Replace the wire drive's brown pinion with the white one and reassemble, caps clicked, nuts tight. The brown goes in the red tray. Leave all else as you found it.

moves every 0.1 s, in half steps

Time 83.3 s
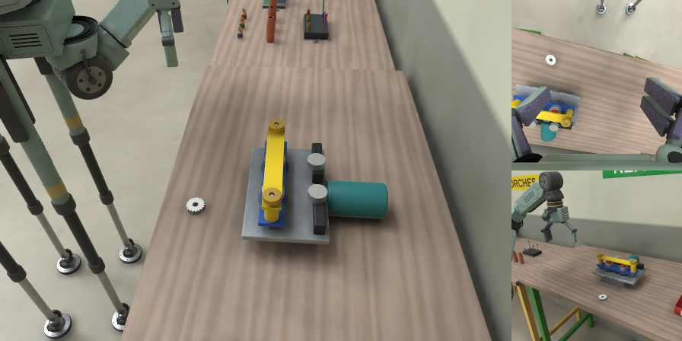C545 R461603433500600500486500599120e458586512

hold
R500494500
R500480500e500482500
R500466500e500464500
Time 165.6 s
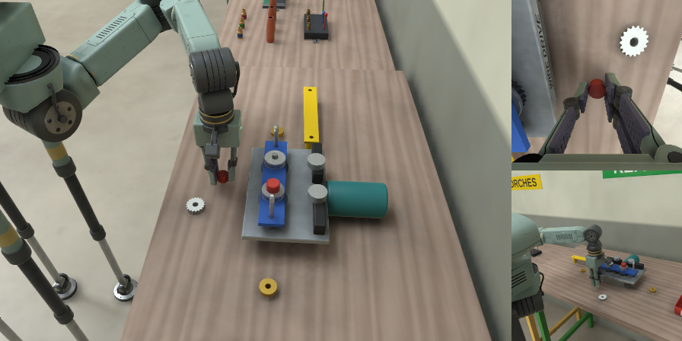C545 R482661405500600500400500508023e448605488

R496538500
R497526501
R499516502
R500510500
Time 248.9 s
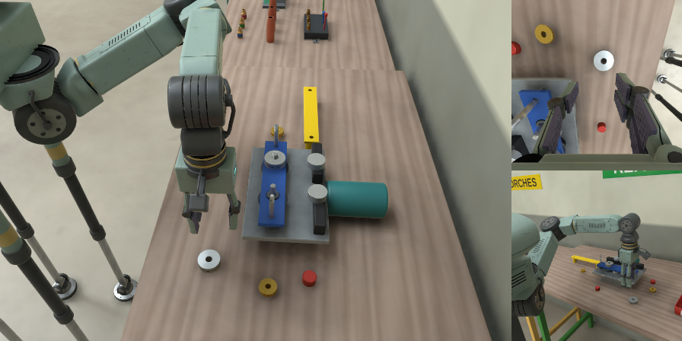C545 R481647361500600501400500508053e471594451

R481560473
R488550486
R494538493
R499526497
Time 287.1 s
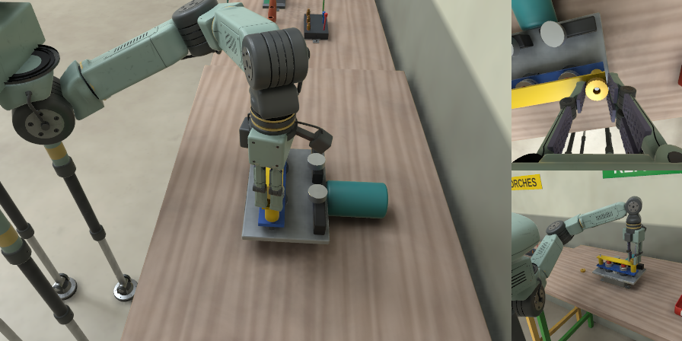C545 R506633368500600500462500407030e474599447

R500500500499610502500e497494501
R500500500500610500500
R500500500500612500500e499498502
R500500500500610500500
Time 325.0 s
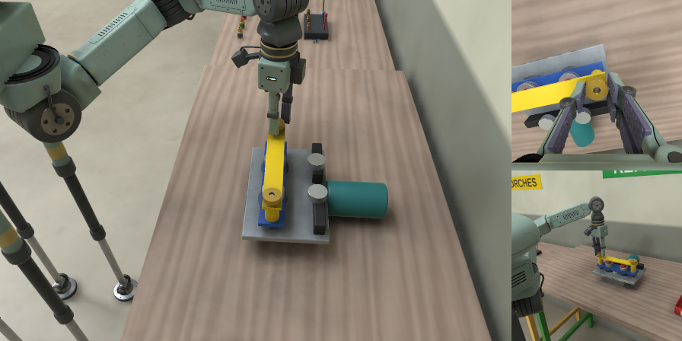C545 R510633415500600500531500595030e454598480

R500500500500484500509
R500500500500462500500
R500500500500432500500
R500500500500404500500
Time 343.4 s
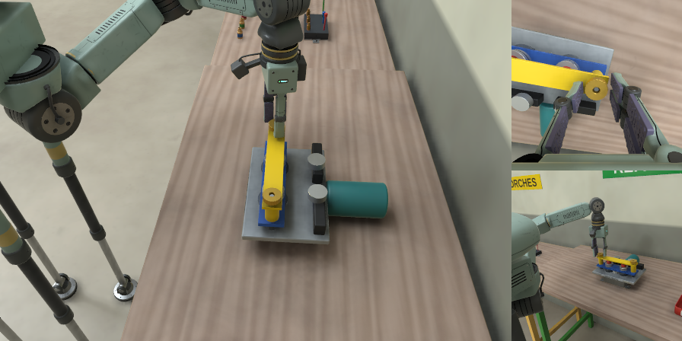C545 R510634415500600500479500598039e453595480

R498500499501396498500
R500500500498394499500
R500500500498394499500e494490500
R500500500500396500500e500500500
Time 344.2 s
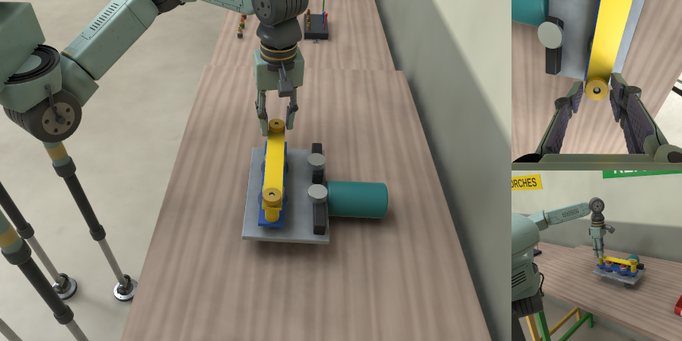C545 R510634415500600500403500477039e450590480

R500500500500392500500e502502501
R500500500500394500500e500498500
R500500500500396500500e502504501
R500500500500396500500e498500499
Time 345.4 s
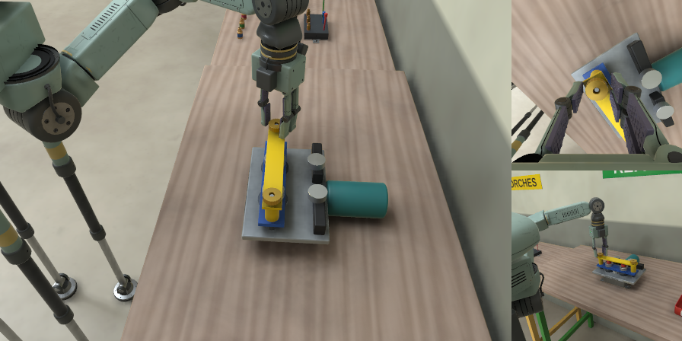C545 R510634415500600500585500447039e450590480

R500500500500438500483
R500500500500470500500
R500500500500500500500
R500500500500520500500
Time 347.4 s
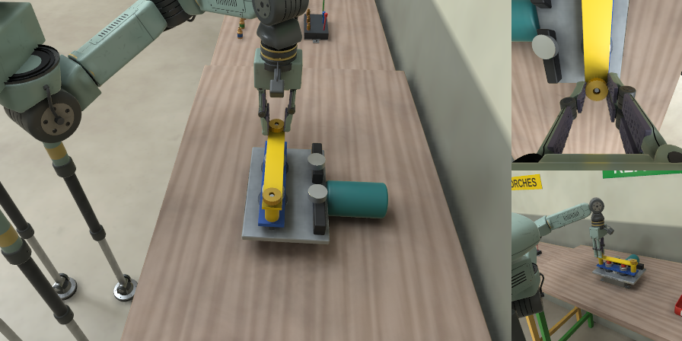C545 R510634415500600500401500516029e454599481

R500500500500604500500
R500500500500606500500e504506500
R500498500500608500500e501496498
R500498500500608500500
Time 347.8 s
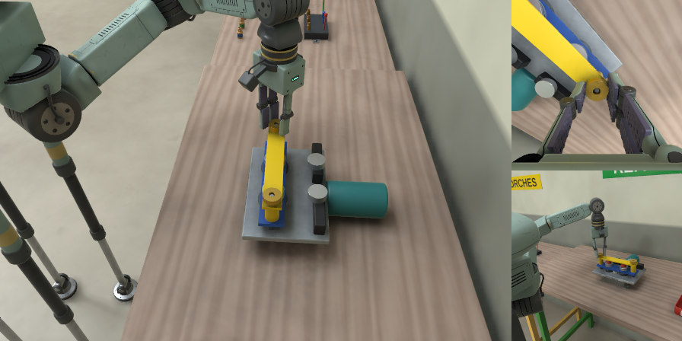C545 R510634415500600500441500581030e454599481

R500498500501606498500e498496499
R500498500500608500500e497496501
R499498502500604500500e497498501
R500500500500588500500e496492500
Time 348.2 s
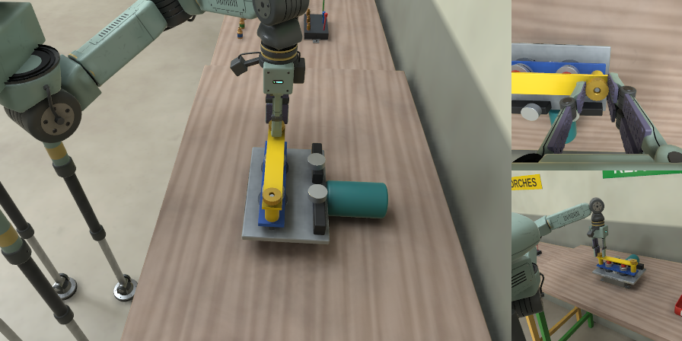C545 R510634415500600500514500599030e454599481

R500500500500564500500
R500498500500534500500
hold
hold
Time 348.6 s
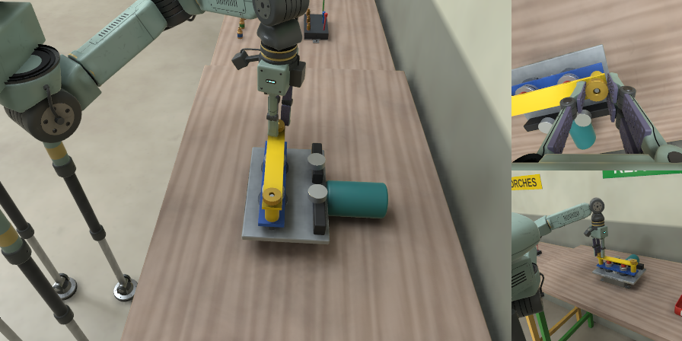C545 R510634415500600500533500594029e454599480

R502498501498518499500
R502498501498536499500
R502498501500554500500
R500498500500560500500
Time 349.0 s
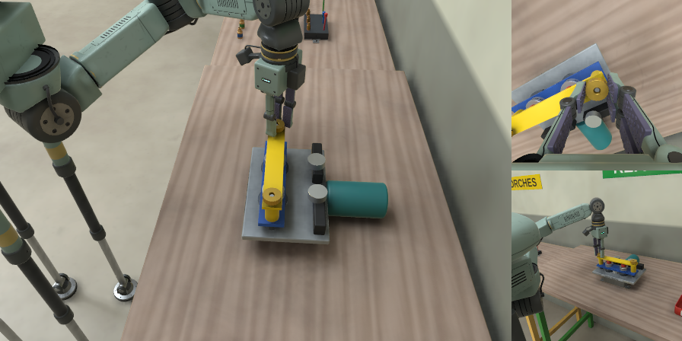C545 R510634415500600500559500581030e455601480

R500498500498542499500
hold
R500498500500504500500
hold
R500498500500502500514
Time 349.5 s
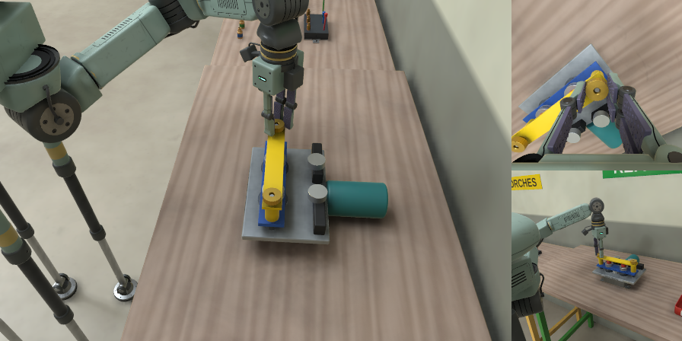C545 R510634415500600500568500573029e456603481

hold
R500496500
R500490500
R500482500
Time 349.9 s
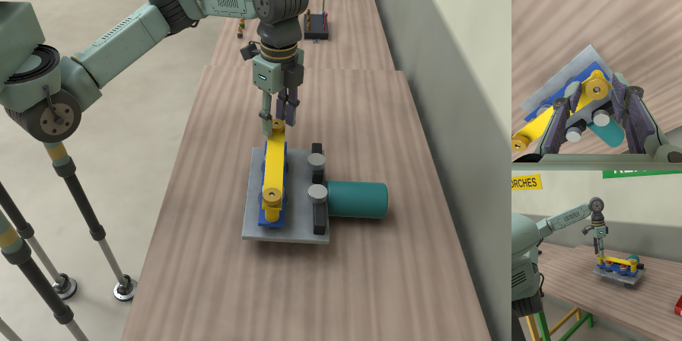C545 R510633415500600500569500573043e456602480

R499468502500498500500
R496454500500496500500
R478446502500488500500
R460440503500480500500e472456504
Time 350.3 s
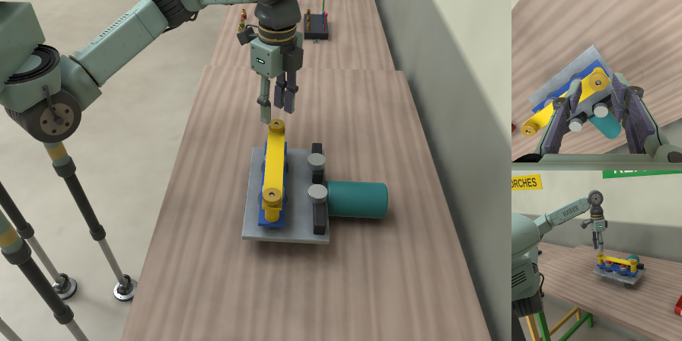C545 R508624415500600500565500576043e455597479

R448442505500472500500
R446448506500470500500
R455462505500476500500
R469476502501482503500
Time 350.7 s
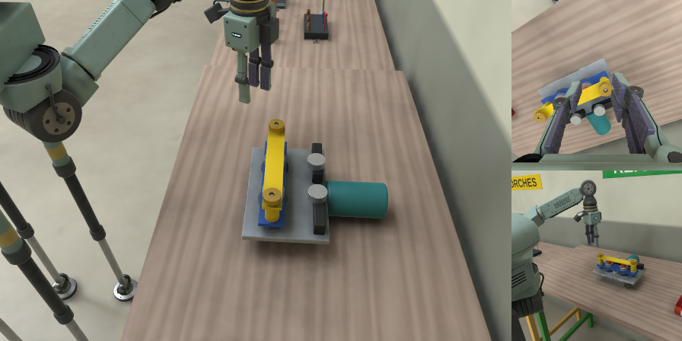C545 R497613416501600500549500587043e447589482

R482490501
R496498500500498500500
R500500500
hold
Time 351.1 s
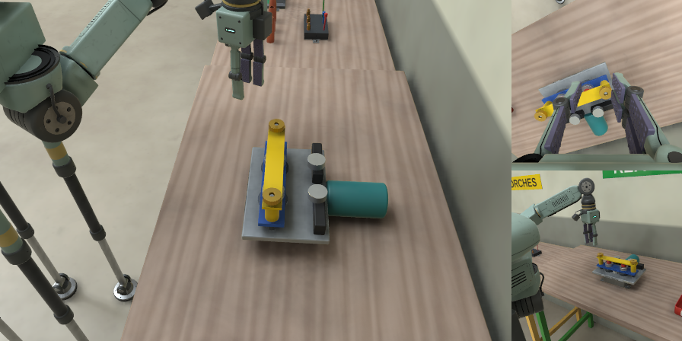C545 R495611416500600500546500589043e446588482

hold
hold
hold
hold
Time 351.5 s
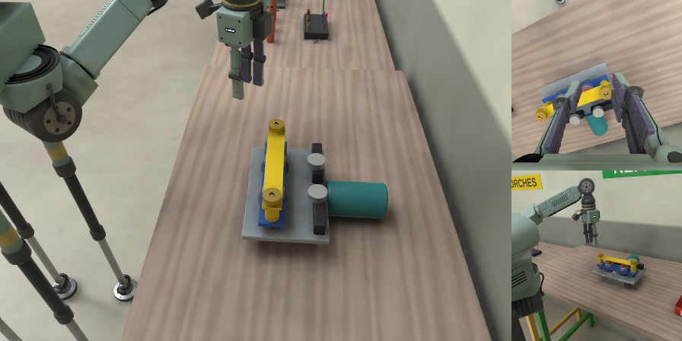C545 R495611416500600500546500589043e446588482

hold
hold
hold
hold
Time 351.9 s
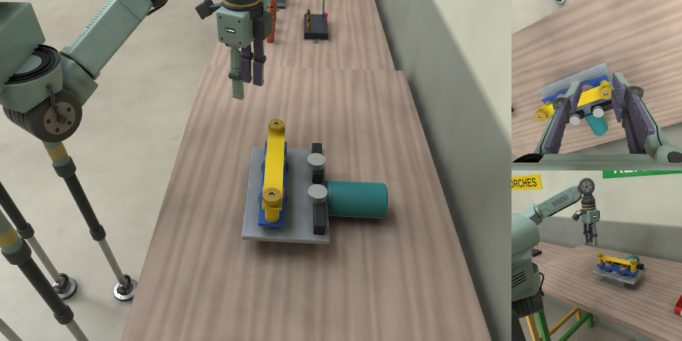C545 R495611416500600500546500589043e446588482

done
